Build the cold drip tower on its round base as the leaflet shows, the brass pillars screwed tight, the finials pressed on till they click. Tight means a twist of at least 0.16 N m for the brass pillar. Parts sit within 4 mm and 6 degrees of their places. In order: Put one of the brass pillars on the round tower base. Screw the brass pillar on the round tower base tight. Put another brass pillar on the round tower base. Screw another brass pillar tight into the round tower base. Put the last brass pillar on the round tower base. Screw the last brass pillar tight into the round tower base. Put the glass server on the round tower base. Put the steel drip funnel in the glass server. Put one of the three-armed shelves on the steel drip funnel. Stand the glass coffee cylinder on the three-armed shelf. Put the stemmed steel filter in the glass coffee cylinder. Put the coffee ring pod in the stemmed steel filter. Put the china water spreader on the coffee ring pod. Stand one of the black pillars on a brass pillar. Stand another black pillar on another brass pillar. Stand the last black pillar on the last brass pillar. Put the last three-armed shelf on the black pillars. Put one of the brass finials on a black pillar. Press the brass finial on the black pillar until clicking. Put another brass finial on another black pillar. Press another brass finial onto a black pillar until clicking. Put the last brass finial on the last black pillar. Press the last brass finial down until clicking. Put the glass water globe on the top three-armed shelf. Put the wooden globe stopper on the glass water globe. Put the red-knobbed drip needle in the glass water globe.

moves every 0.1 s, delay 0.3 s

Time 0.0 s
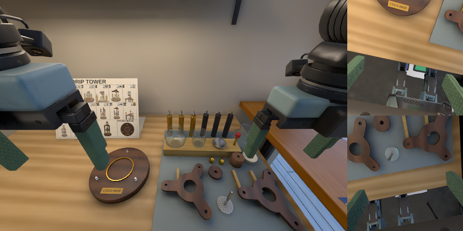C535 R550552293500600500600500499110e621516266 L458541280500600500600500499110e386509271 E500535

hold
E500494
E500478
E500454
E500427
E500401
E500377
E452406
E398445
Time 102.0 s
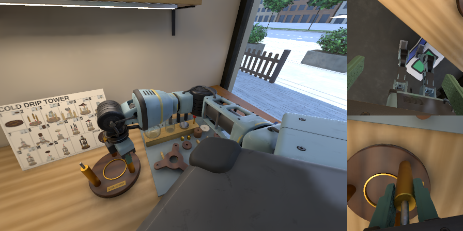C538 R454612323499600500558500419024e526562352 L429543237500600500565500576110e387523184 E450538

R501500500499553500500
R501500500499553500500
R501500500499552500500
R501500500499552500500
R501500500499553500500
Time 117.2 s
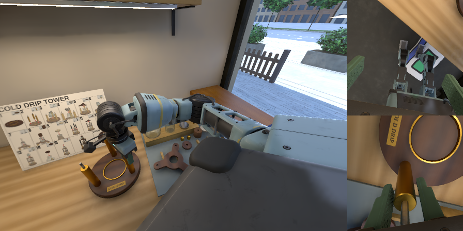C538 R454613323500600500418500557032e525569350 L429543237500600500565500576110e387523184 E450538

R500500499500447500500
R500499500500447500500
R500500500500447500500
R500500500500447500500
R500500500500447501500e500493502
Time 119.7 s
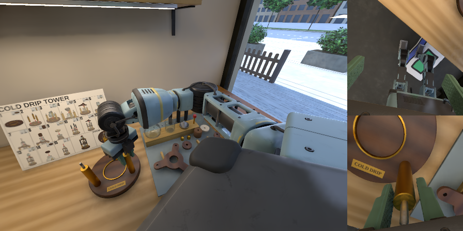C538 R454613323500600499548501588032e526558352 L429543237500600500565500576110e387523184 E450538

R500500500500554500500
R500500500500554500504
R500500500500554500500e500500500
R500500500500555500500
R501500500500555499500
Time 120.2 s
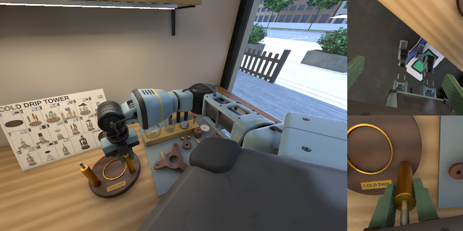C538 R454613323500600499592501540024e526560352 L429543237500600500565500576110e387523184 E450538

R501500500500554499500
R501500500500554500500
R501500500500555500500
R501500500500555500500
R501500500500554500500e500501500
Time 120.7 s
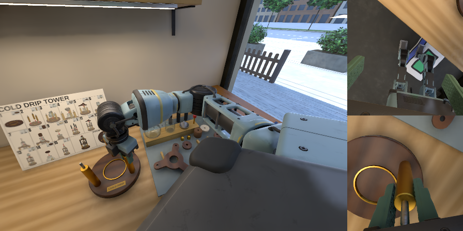C538 R454613323499600500581500441024e526561352 L429543237500600500565500576110e387523184 E450538

R501500500500555500500
R501500500499555500500
R501500500499555500500
R501500500500555499500
R500500500499555499500
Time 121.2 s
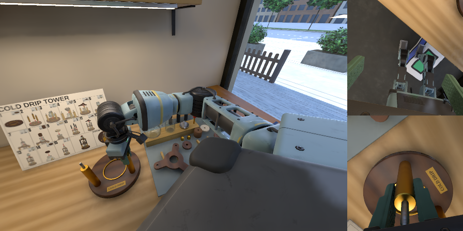C538 R454613323499600500490500400024e526563352 L429543237500600500565500576110e387523184 E450538

R500500500500481500500
hold
hold
R500500500500494501500
hold
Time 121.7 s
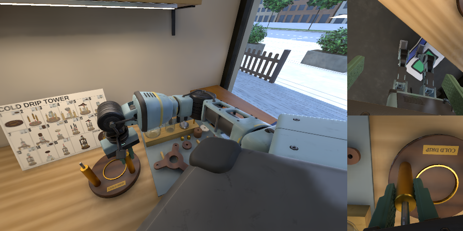C538 R454613323500600499428500431024e526565351 L429543237500600500565500576110e387523184 E450538

R500500500500504500500
R500500500500511500500
R500500500500516500500
R500500500500516500500
R500500500500513500500
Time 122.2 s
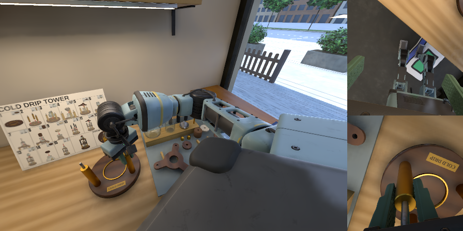C538 R454613323499600500446500416024e526565351 L429543237500600500565500576110e387523184 E450538

hold
hold
R500500501500501500513
R500499501500500500500
R500492500
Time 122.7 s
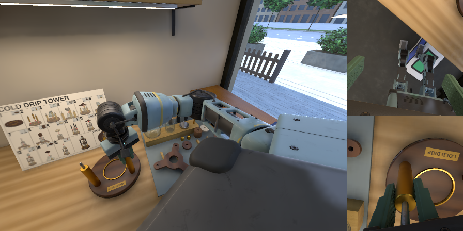C538 R454613323500600500429500429024e526565351 L429543237500600500565500576110e387523184 E450538

R500484500
R500477500
R500473500
R500470500
R501470500500499500500e500477503
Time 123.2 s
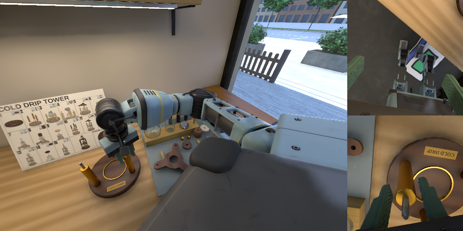C538 R454609323499600500429500429037e525564351 L429543237500600500565500576110e387523184 E450538

R505469504500496500500e505470504
R512470509500493500500e513470505
R519474516500488500500e522475506
R525480522500484500531e529485506
R528487526500482500500e534495506
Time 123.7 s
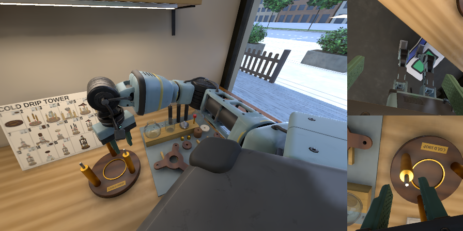C538 R455593324499600500431500428037e525553353 L429543237500600500565500576110e387523184 E450538

R530494528500482499500e536499505
R530499528500482499500
R530502528500482500500
R530506528500482500500
R530508528500482500500
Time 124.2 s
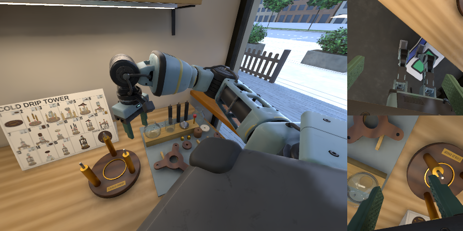C538 R468583336499600500455500411069e542546356 L429542237500600500565500576110e387523184 E450538

R530509528500482499500
R529510528500482499500
R529511527500482500500
R529512527500482500500
R529513527500482500500
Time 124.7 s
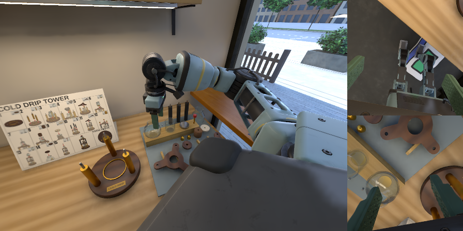C538 R485586351499600500488500401068e561548355 L429542237500600500565500576110e387523184 E450538

R529513527501482500500
R529512527501481500500
R528512527500481500500
R528512527500482499500
R528512528500482500500
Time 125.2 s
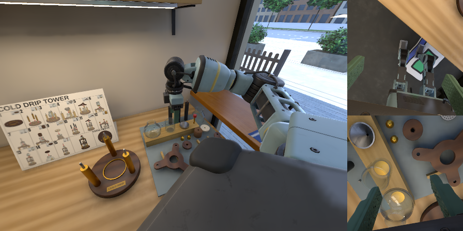C538 R501593367499600500523500403068e577550351 L429542237500600500565500576110e387523184 E450538

R528512529500482500500
R527511529500482500500
R526511529501482500500
R526511531501482500500
R525511532500482500500
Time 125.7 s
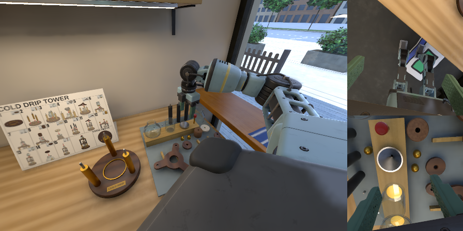C538 R517600382500600500555500416068e586550347 L429542237500600500565500576110e387523184 E450538

R523511533500482500500e497498502
R521511533501483500500
R518510533501486500500
R514511527500492499500
R509507520
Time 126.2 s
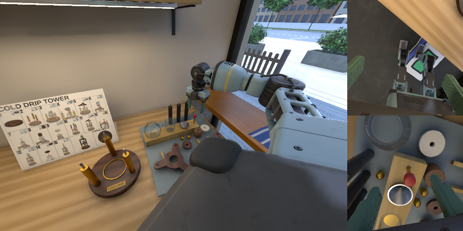C538 R532606399500600499580500440068e587551346 L429542237500600500565500576110e387523184 E450538

R504504510
R501501503501500500500
hold
hold
R502509506
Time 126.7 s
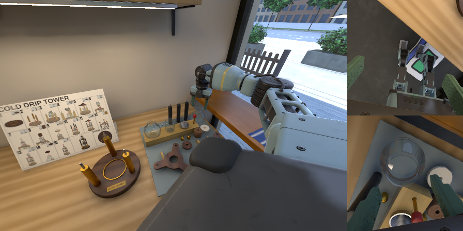C538 R539611412500600500587500451068e582552348 L429543237500600500565500576110e387523184 E450538

R505518510
R504520508
R502517503
R500511500
R500505500
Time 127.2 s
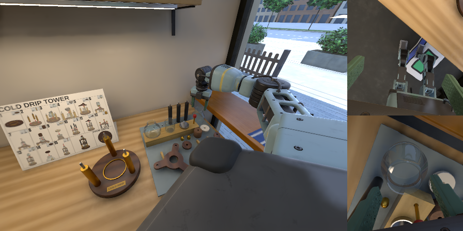C538 R540615415500600500587500451068e581553349 L429543237500600500565500576110e387523184 E450538

hold
hold
R500500500500500500475
hold
hold
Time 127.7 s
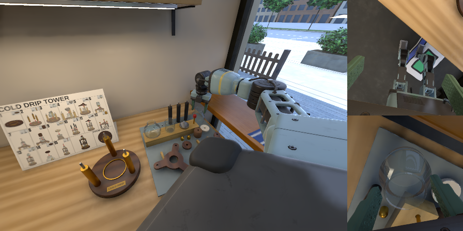C538 R540620415500600500587500451068e580555350 L429543237500600500565500576110e387523184 E450538

hold
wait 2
R500498500
R500493500
R500480500500499500500
R500467498500497500500
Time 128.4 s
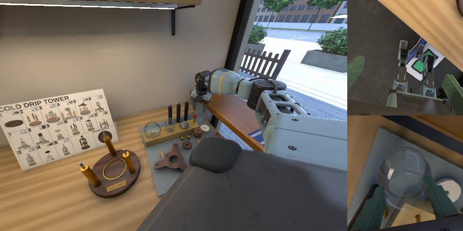C538 R540620415500600500587500451053e580555350 L429543237500600500565500576110e387523184 E450538

R500456495500494500500
R500450493500491500500
R499450489500490499500
R496453485500490500500
R491459481500490500500
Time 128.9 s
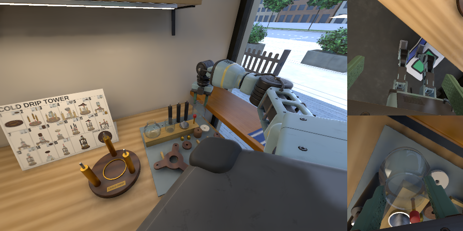C538 R540604414500600501590500457053e582551349 L429543237500600500565500576110e387523184 E450538

R485464477500490500500
R477471474500490500500
R470477471499490500500
R463482470499490500500e488494506
R458487471500490500500e483494507
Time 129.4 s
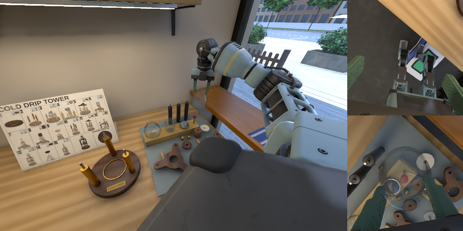C538 R535581404501600501597500475053e584547348 L429543237500600500565500576110e387523184 E450538

R456491472500489500500e479497508
R454495472499489500500e475496509
R454498473499489500500e471497509
R454499475500489500500
R454501475500490500500
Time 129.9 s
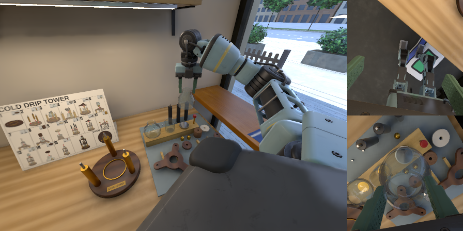C538 R513573388501600501600499495053e577545351 L429543237500600500565500576110e387523184 E450538

R454504474500490500500e467497506
R454505474500489501500e468492504
R455506474500489501500e466495503
R456509474500489500500e466497501
R457514473500489500500e464502500
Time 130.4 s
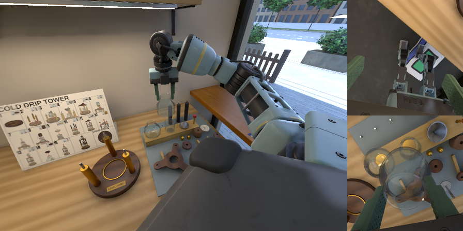C538 R487574374501600501599499516053e560543355 L429543237500600500565500576110e387523184 E450538

R458515472500490501500
R461520470499490500500
R464521470500489500500
R467526469500489500500
R470528469500490501500
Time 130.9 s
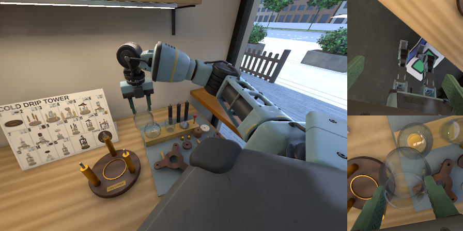C538 R463581358501600500594499535053e541543355 L429542237500600500565500576110e388523184 E450538

R472530469500490501500
R474532468500489500500
R476533468500489500500
R477533469500492500500
R479529472500494500500
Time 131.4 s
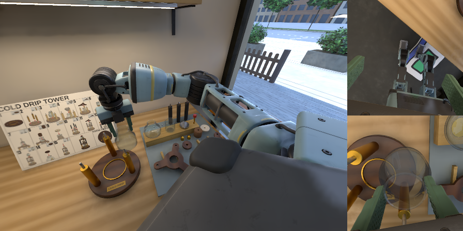C538 R446596341500600501584500554053e524549352 L429542237500600500565500576110e387523184 E450538

R484522478
R489515485
R494507493
hold
hold
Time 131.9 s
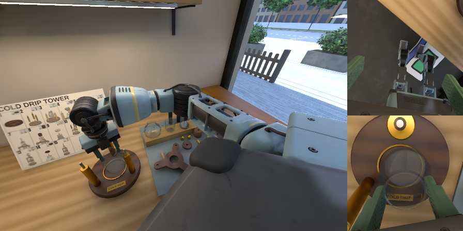C538 R435612326501600501577499563053e510557347 L429542237500600500565500576110e388523184 E450538

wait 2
R500500500
R500502500499500501500
R500503500
R501503500
R500503500
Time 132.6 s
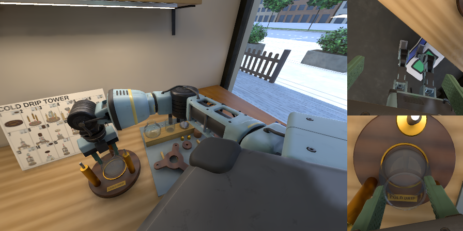C538 R434613325500600501577499563053e509558346 L429542237500600500565500576110e387523184 E450538

R500504500
R500503500
R500503500
hold
hold
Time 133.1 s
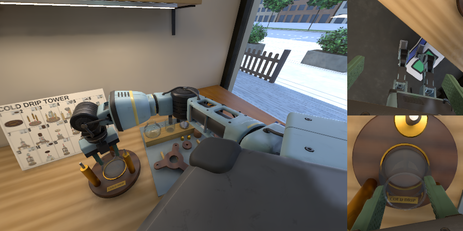C538 R434615325499600500577501563053e509560346 L429542237500600500565500576110e387523184 E450538

R500502500500500500514
hold
hold
hold
R500494500
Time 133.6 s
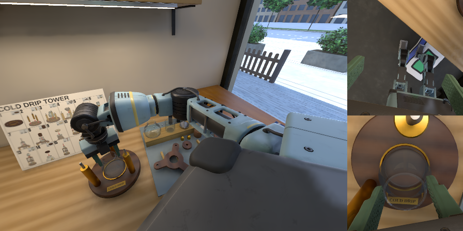C538 R434616325500600500577500563066e509560346 L429542237500600500565500576110e387523184 E450538

R500485500
R504475502500501500500e504484504
R510466506500504500500
R519465514500507500500
R529469522500509500500
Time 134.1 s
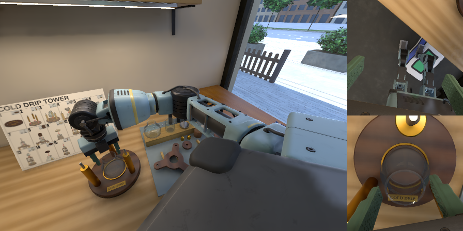C538 R434612325499600500577500563067e509559346 L429542237500600500565500576110e387523184 E450538

R537477527500510500506
R542485530500511500500
R543492532500511499500
R543498533500511499500
R543502532500511500500
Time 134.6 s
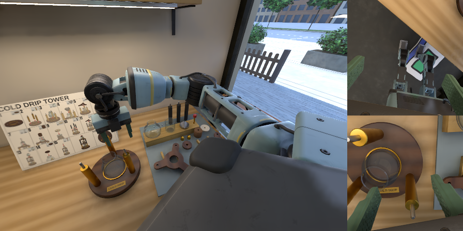C538 R449596336499600500586501551073e522550352 L429542237500600500565500576110e387523184 E450538

R544505532500511500500
R543508532500511499500
R543510532499511499500e544499497
R543510532500511500500
R543510532500511500500
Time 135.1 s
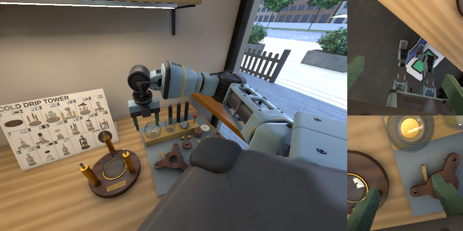C538 R473596354499600501595501531073e548551356 L429542237500600500565500576110e387523184 E450538

R542512531500511499500
R542512532500511500500
R541514531500511500500
R539516529500510500500
R532515524500507500500
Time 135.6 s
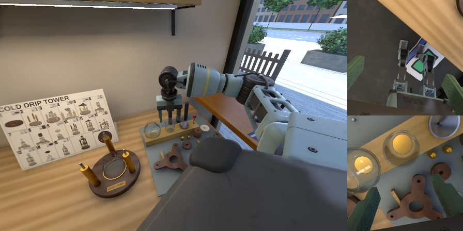C538 R497602372500600500599500510073e570551353 L429543237500600500565500576110e387523184 E450538

R523512517
R514508510501501499500
hold
R501501501500500500500
hold
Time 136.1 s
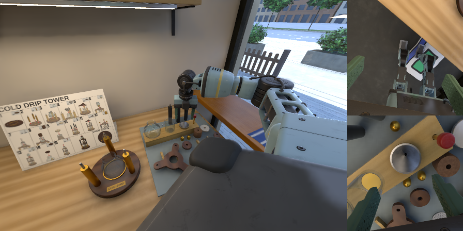C538 R514610385500600500600500497073e583552348 L429543237500600500565500576110e387523184 E450538

R500500500
R500504502
R500512506
R500518509
R499518508
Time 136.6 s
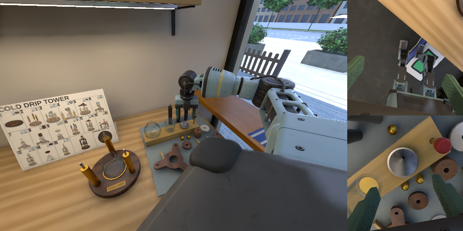C538 R515611385500600500600500497073e583552348 L429543237500600500565500576110e387523184 E450538

R500516506
R500515503
R500515501
R500515500
R500514500
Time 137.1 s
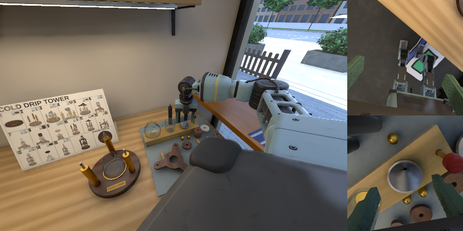C538 R515620389500600500600500497073e581554349 L429543237500600500565500576110e387523184 E450538

R500513500
R500510500
R500505500
R500502500
hold
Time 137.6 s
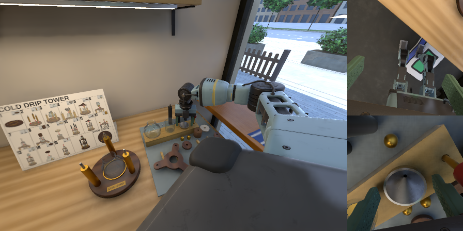C538 R515627389500600500600500497073e580556349 L429543237500600500565500576110e387523184 E450538

hold
R500500500500500499475
hold
hold
hold
hold
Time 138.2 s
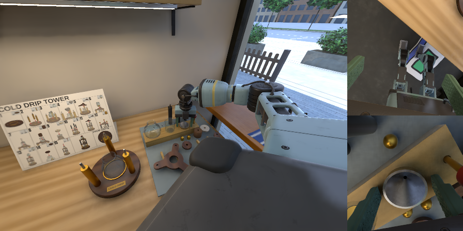C538 R515628389500600500600500497064e579557349 L429543237500600500565500576110e387523184 E450538

R500500500500500500491
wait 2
R501493500
R501486500
R500479500
R499473499
R498463497500497501500e503488500
